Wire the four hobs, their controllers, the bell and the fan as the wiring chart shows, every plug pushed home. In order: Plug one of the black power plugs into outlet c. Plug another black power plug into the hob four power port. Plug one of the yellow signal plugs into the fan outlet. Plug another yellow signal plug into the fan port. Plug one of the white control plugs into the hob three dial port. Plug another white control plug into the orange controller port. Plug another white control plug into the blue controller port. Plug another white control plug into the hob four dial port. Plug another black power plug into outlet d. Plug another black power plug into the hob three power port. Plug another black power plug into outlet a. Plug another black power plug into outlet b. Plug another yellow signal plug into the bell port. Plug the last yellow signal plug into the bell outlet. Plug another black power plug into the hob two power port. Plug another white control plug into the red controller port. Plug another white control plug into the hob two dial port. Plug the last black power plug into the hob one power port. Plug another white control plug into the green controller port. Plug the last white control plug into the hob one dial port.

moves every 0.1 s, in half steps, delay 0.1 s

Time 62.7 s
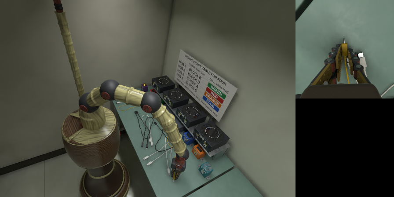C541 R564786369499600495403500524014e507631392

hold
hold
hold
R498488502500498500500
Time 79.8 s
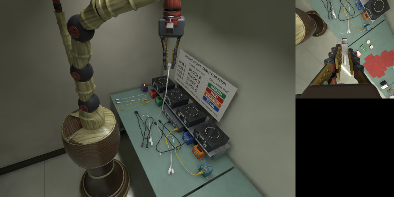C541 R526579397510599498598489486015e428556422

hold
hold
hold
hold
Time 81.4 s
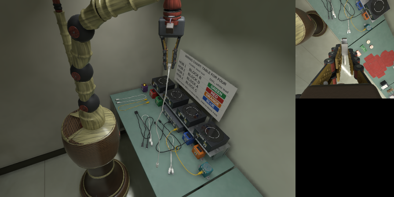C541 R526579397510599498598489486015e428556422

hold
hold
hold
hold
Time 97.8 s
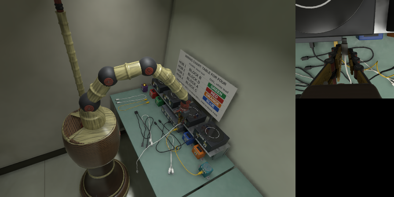C541 R583748462506600504544500410015e501609443

hold
hold
hold
hold
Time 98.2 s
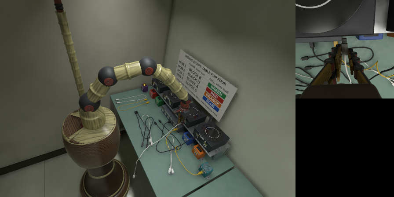C541 R583748462506600504544500410015e501609443

hold
hold
hold
hold
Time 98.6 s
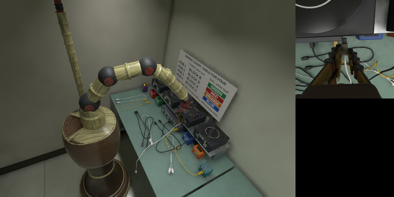C541 R583748462506600504544500410015e501609443

hold
hold
hold
hold
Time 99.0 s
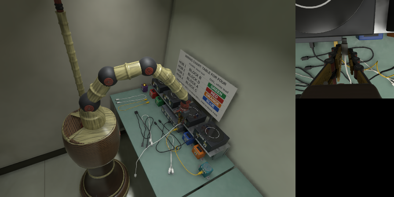C541 R583748462506600504544500410015e501609443

hold
hold
hold
hold
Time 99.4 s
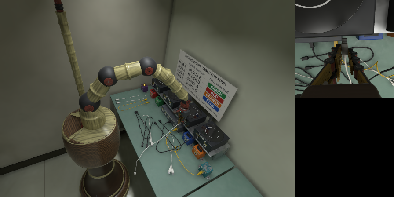C541 R583748462506600504544500410015e501609443

hold
hold
R504496502498498500500
R512496503498498502500
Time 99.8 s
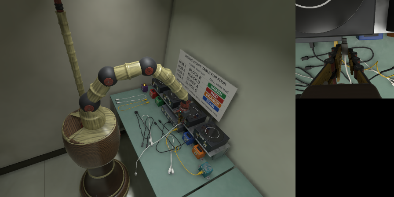C541 R583748462506600503544500410015e501609443

R519496507
R521498509
R513496507
R508498503
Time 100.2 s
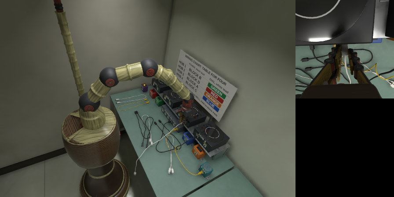C541 R587748464505600503545500411015e503611444

hold
hold
hold
R513498507
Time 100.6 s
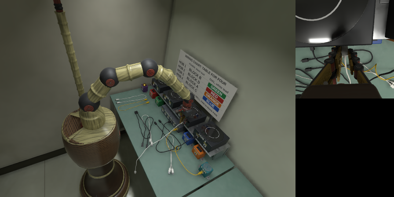C541 R587748464505600503545500411015e504612444

R521498511
R521498511
hold
hold
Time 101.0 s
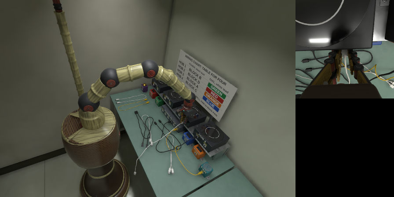C541 R588748465504600502545500411015e505614445

hold
R504498502
R496498498
R496498496
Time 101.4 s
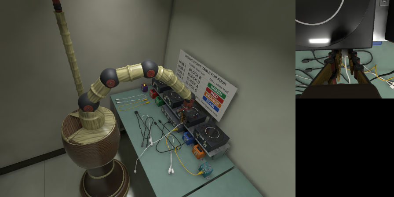C541 R588748465505600503545500411015e505613444

hold
R496498498
hold
hold
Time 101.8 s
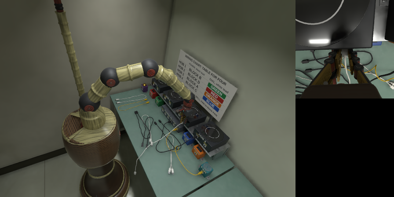C541 R588748465505600503545500411015e504612444

hold
hold
hold
hold
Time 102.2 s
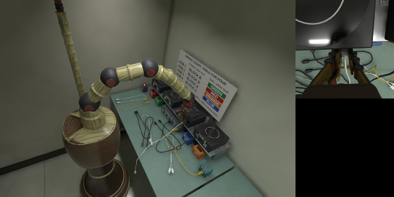C541 R588748465506600503545500411015e504612444

hold
hold
hold
hold
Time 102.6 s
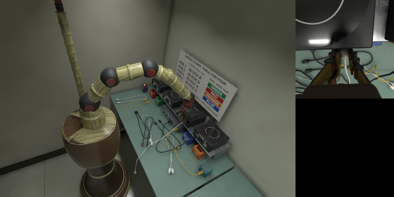C541 R588748465506600503545500411015e504612444

hold
hold
R496498498500500500535
hold
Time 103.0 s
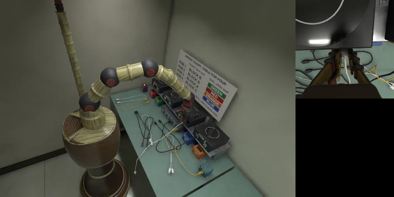C541 R588748465506600503545500411015e504612444

hold
hold
hold
hold
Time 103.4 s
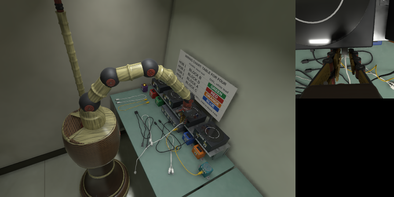C541 R588748464506600503545500411027e504612444

hold
hold
hold
hold
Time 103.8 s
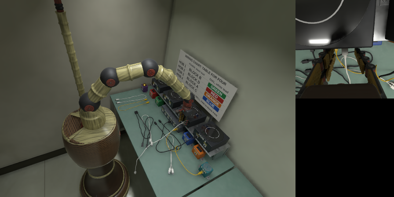C541 R588748464506600503545500411050e504612444

R498490498
R496476498
R491466493
R483464481500498500500
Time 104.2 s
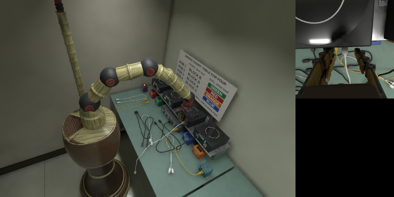C541 R587745464506600503545500411050e502609444

R465472464
R442480448500498500500
R423490433500498502500
R415498430500496502500
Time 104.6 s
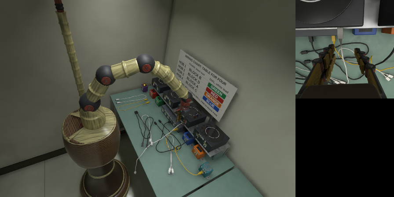C541 R579741456506600503546500411050e498603440

R413508430500494502500
R411514432498494500500
R411518432498494500500
R411520434498494502500
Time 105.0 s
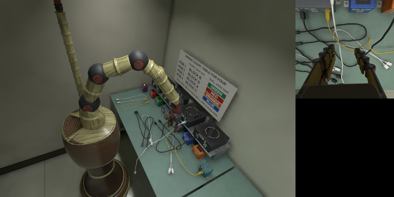C541 R558744440506600503550500414050e487593431

R409524434
R409526436500496502500
R409528436500494502500
R411532438498492502500
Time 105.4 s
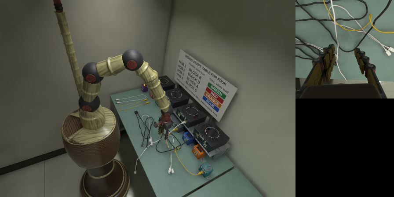C541 R539750426505600504553501415050e481591423

R412536440
R412538442498494500500
R414540442
R414544444498496500500
